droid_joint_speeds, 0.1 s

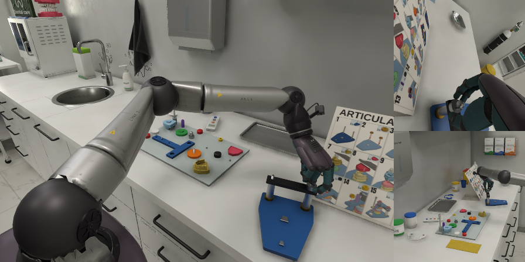R joints -21 78 -82 69 41 73 72, 589 -246 110, -1 0 -100, -39 -92 0, 26, tips 17 28 124, 24 69 125, 6 69 125, -10 43 56, -22 42 51. Torso joints 681. Base. Camera -3 -321 549, 68 56 -48, 63 -78 -1

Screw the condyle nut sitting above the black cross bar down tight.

[-0.03, -0.82, 0.63, 0.77, 0.26, -1.48, -2.20, 0.63, -0.011, -0.005, 0.000, 0.000, -0.015, 0.000, 0.000, 0.000, 0.000, 0.000, -0.010, 0.040, 0.010, -0.010, 0.040, -0.004, 0.000, 0.000, 0.00]
